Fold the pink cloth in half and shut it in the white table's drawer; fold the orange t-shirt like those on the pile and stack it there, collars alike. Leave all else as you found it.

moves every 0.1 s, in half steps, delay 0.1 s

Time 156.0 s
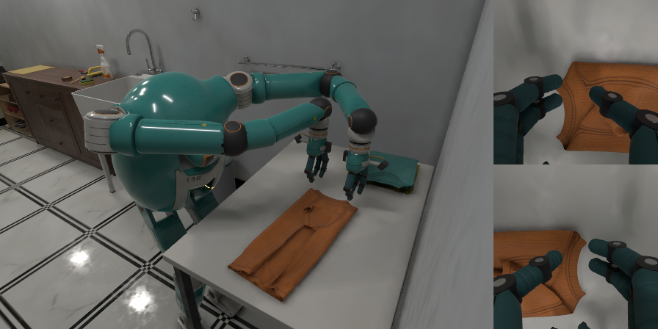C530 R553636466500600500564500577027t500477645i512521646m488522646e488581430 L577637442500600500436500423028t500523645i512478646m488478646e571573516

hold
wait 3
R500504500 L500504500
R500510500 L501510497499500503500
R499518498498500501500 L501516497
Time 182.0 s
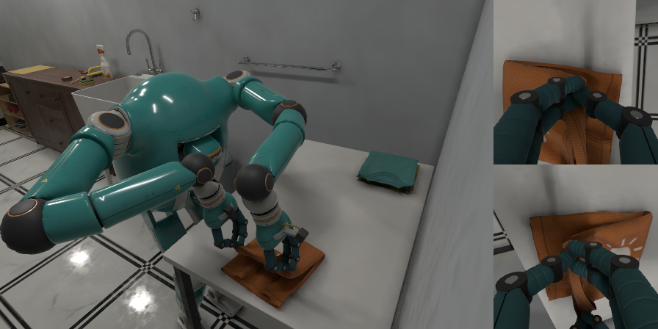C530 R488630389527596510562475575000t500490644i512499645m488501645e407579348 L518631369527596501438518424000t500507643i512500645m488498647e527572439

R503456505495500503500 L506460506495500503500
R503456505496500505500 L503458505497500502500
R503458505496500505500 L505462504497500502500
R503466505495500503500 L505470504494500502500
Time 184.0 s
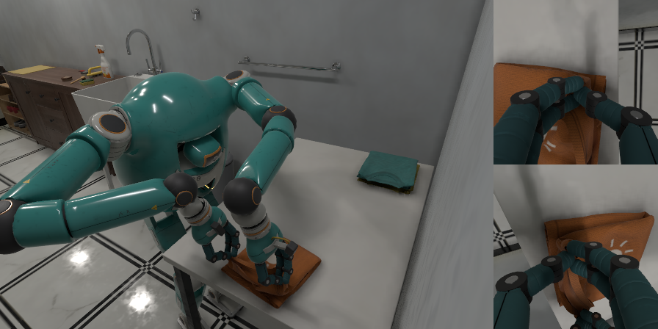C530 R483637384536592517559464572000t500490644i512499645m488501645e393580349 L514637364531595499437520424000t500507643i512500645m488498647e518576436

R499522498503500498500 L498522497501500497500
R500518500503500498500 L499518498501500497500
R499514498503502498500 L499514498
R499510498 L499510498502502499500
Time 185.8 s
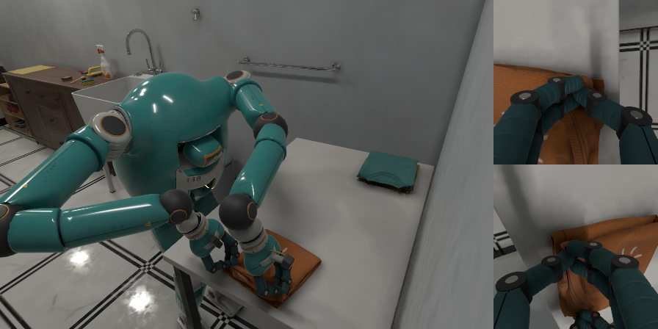C530 R482643383539590520558459570000t500490644i512499645m488501645e388583351 L513643363534594500438523425000t500507643i512500645m488498647e512579434

R493502493502500499500 L494500492499500496500
R493500493502500499500 L493502490499500496500
R493500493503500498500 L493502490
R492502491 L494502492501500497500
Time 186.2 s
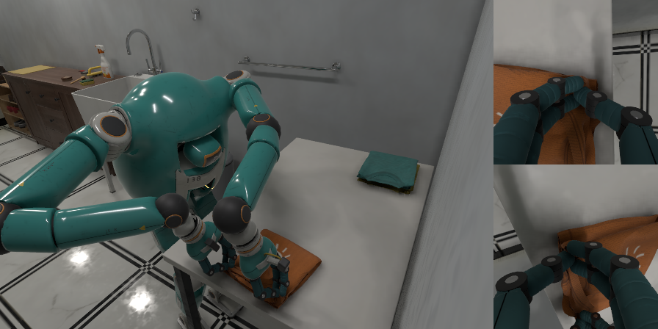C530 R481643381540589521558458570000t500490644i512499645m488501645e387582351 L511643361537593500438525425000t500507643i512500645m488498647e508579433

R493502493 L496502493501500497500
R495500496 L497500495
L499500496
L501500497499500498500
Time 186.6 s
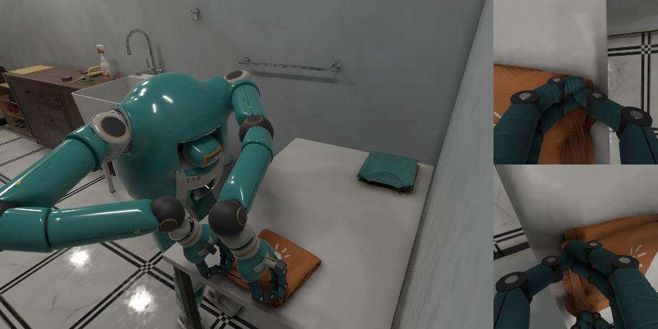C530 R480643380541589522557457570000t500490644i512499645m488501645e385581351 L511643360538593501439526425000t500507643i512500645m488498647e504579432

hold
hold
R499500498t500528483i500478486m500479487 L499500498t500473483i500521487
Rt500519489i500488492m500488492 Lt500483489i500511492m500515489
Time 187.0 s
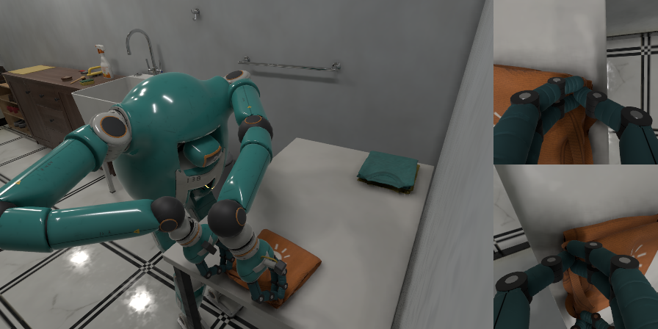C530 R480643380541589522557457570000t500490644i512499645m488501645e384581351 L511643360538592500439526425000t500507643i512500645m488498647e503579432

R498498497t500500498i500508499m500508499 L498498497t500502498i500492499m500495497
R496498498t500486502i500523501m500521501 L498498497t500517502i500478502m500480500
R496498498t500483503i500525502m500523502 L498498497t500520503i500476502m500478500
R498498497502500499500t500483503i500521502m500522502 L498498497t500518503i500480502m500478501
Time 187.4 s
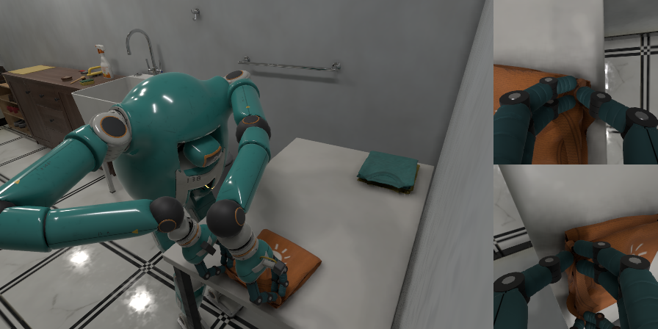C530 R479643379540589522557457569018t500481645i512516646m488516646e384580352 L510643359539592500439526425017t500518644i512484646m488485646e501579432

R499496496t500493501i500509501m500510501 L498498497t500508501i500491500m500488500
Rt500499500i500502500m500502500 L498498497t500502500i500498500m500497500
R499498498m500498500
Lt500499500m500503500
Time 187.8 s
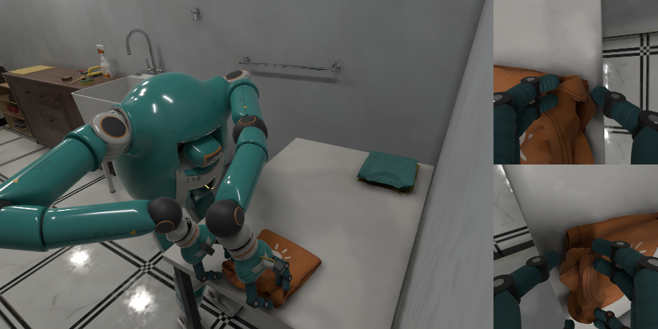C530 R479642379541588522557456569034t500474646i512525647m488526647e383580352 L510642359539592500439526425034t500526645i512475646m488474646e500579432

hold
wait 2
R500498500498500501500t500497500i500502500m500503500 L498498501t500503500i500497500m500497500
R500492500 L498492501
R501484502497500502500 L500486500498500501500
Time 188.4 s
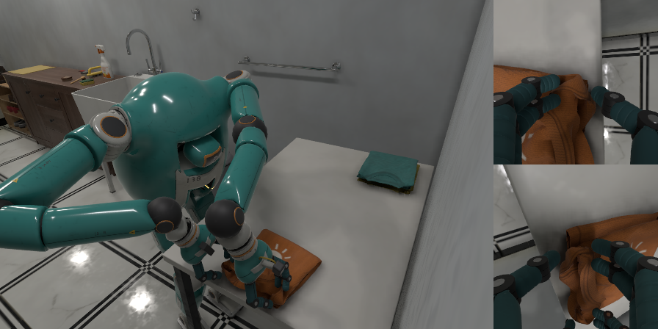C530 R479642379541589522557456569033t500474646i512525647m488525647e383580352 L510642359539592500439526425032t500526645i512475646m488476646e499579432

R501478502495502503500m500501500 L499480503497502502500
R501472502493502504500 L501474504495502503500
R503468501492500506500 L502470506495500503500
R504472502492500506500 L504474507495500503500
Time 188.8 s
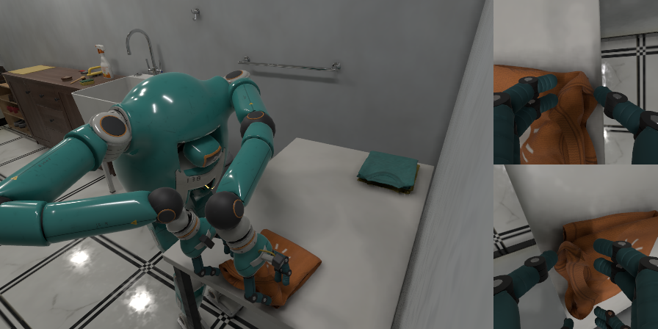C530 R479637379538591518559461571038t500472646i512527647m488527647e385577351 L509637359537593497438523425038t500528645i512473646m488473646e508575433

R505480504489500505500 L504480507493502504500
R507490507487500506500 L507488510492500506500
R511496512483502507500 L512494514493500507500
R517498518483502507500 L515498519491500508500
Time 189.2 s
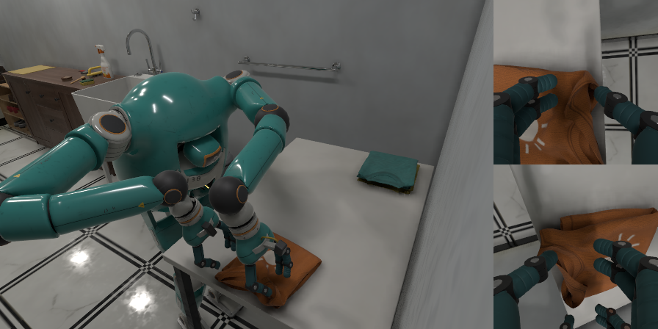C530 R480633380534593510561470573038t500472646i512527647m488527647e391577350 L511634361534594492437517424038t500528645i512473646m488473646e518573436

R523498523483500507500 L520498525490500507500
R530500530481500508500 L525498529490500507500
R536500536480502506500e594512497 L530498533491500508500
R541500542482502505500 L533500538491500508500
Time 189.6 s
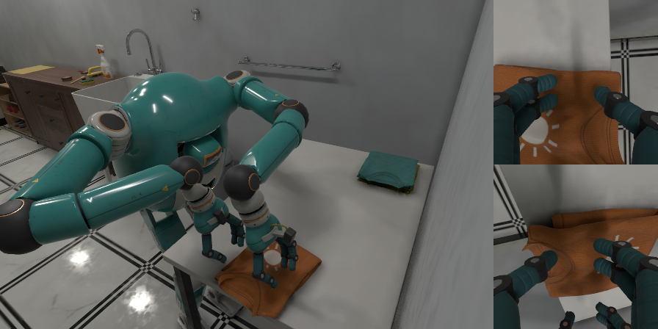C530 R485633385529596497563483576038t500472646i512527647m488527647e408580348 L515633366530594485436508423038t500528645i512473646m488473646e533573443

R546498546483500507500 L536498543490500507500
R552498552481500508500 L540498548490500507500
R555500557481500508500 L544498550490500507500
R556500558483500507500 L546500551493500507500
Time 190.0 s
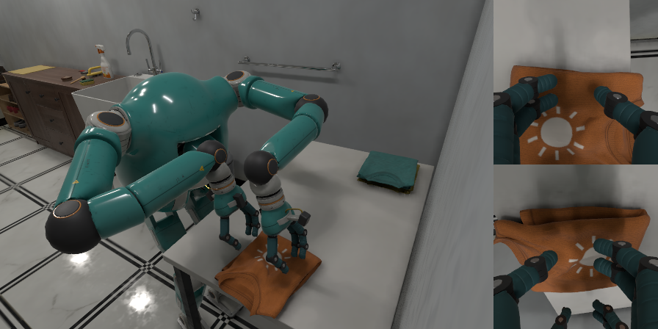C530 R494633394525596486563495577038t500472646i512527647m488527647e426582351 L522633375526594479436500423038t500528645i512473646m488473646e544573451

R552500556485500506500 L545500549493500507500
R545500549486502505500e591482545 L538500542493500504500
R538500539489500502500e570468540 L531498535495500503500
R528500527494500502500e546474529 L521500524497500502500
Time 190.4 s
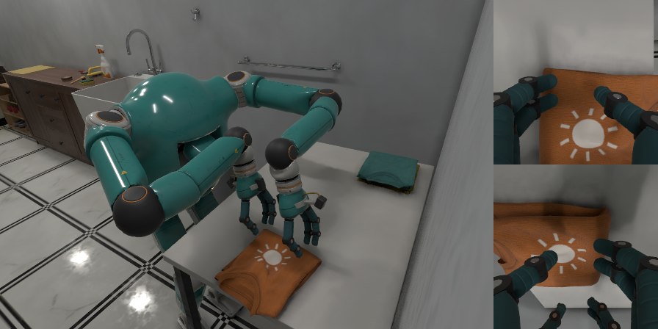C530 R505633406520594474564507577038t500472646i512527647m488527647e450582361 L531633385521594473436492423038t500528645i512473646m488473646e556574465

R517502518496500501500 L514502517
R508502509
R502500503 L501500502499500503500
hold
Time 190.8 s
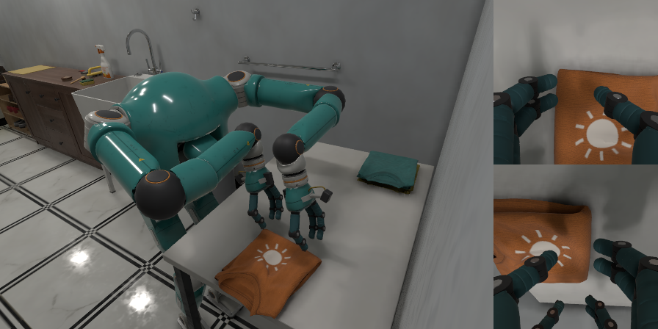C530 R509633410520593470564511576038t500472646i512527647m488527647e457578366 L534633389521594471436491424038t500528645i512473646m488473646e560574470

L502500499500500500500
hold
R500504500 L500504500
R500510500 L501508502
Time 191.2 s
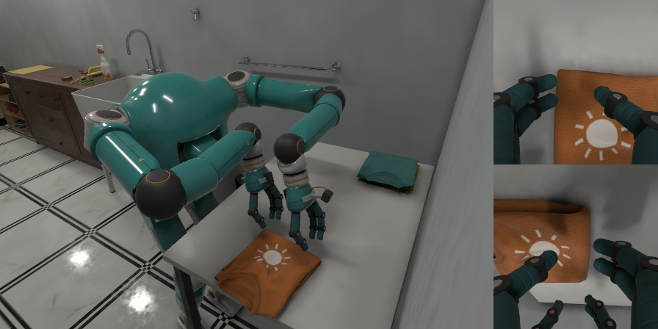C530 R509633410520593470564511576038t500472646i512527647m488527647e457579366 L534633389520594471436490424038t500528645i512473646m488473646e560574470

R500516500499500503500 L499516503498500501500
R500520500 L501522502
R500522500498500501500 L501526502498500501500
R500524500498500501500 L501526502498500501500
